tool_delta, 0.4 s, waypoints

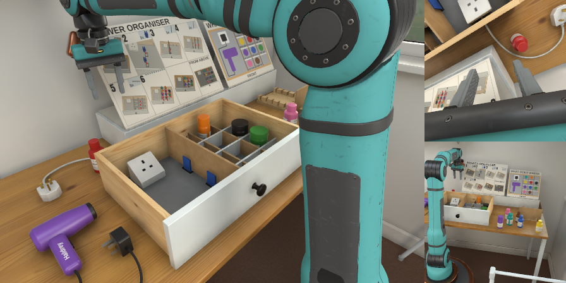R -280 261 675, 1 100 0, -87 1 -49, 56. Base. Camera 500, -2 53 85, 100 4 0

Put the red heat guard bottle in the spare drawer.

R488571575499500500500 B500500500
